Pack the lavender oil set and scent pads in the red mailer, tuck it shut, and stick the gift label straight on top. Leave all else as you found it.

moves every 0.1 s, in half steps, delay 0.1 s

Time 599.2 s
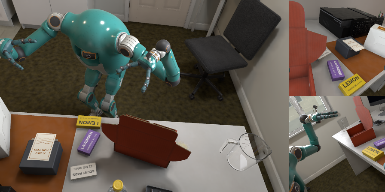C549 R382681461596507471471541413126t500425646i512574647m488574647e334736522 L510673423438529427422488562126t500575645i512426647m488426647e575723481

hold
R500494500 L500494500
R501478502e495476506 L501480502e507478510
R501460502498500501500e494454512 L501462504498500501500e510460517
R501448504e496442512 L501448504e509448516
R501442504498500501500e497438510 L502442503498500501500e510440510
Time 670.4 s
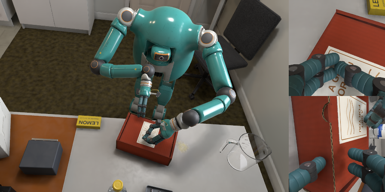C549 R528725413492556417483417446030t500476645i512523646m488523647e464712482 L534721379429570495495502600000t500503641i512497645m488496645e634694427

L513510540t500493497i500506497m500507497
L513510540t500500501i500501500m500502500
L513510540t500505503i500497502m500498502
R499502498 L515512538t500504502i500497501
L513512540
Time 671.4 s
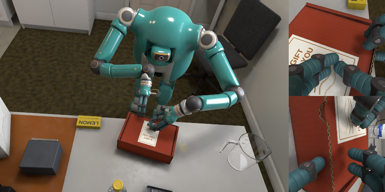C549 R528724413492556418483418446030t500475645i512523646m488523647e464712482 L540721399428570495496502600000t500501642i512495645m488493647e648696434

L508514519t500503502i500499501m500502500
L503512508m500501500
hold
hold
R494492509 L502496503i500500499
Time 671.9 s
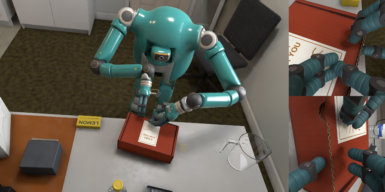C549 R528724413492556418483418446030t500476645i512523646m488523647e464712482 L541721402429570496496502600000t500503644i512494646m488494647e649696434

R485482523t500497500i500505500m500505500 L507478503t500501500
R466468529t500487500i500513500m500513500 L517460496t500511502i500492501m500492501
R449456529t500480500i500519500m500520500e451476520 L532452490t500529503i500479502m500478502
R438450527m500516500e443468523 L550452484t500539502i500473502m500465501
R437450525500500500500e442468526 L562452481i500471500m500473500
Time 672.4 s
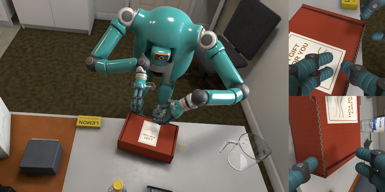C549 R517715420492555417483417446063t500459646i512539647m488539647e454707486 L548711400429570496496501600033t500527647i512477648m488477649e654690435

R438452524e445470529 L565454478t500518499i500480499m500479498
R441452524t500499500e449470529 L562454481t500507499m500490498
R452462519e460476523 L548466485i500495499
R468478513e473484517 L532480490t500500499
R483488504 L515488494t500499500
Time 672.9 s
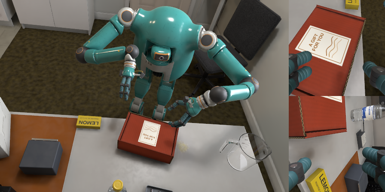C549 R504704425492555417483417446069t500456645i512542646m488543647e444701492 L561702396429570496495501600070t500545646i512458647m488457647e662683438

hold
hold
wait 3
R501502502
hold
hold
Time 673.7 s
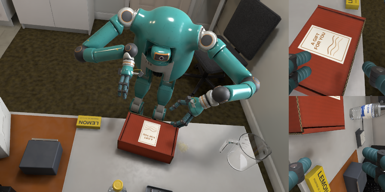C549 R503703425492555417483417446069t500456645i512542646m488543647e442700493 L563700396429571496496501600070t500544646i512457647m488457647e663682438

hold
hold
hold
hold
hold
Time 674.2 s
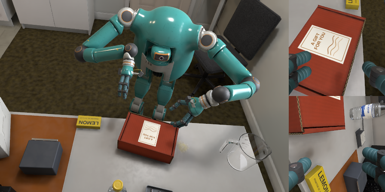C549 R503703425492555417483417446069t500456645i512542646m488543647e442700493 L563700396429571496496501600070t500544646i512457647m488457647e663682438

hold
hold
hold
hold
hold
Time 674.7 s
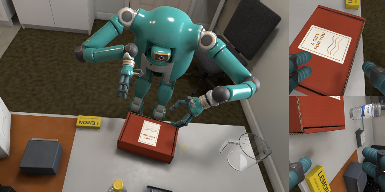C549 R503703425492555417483417446069t500456645i512542646m488543647e442700493 L563700396429571496496501600070t500544646i512457647m488457647e663682438

done
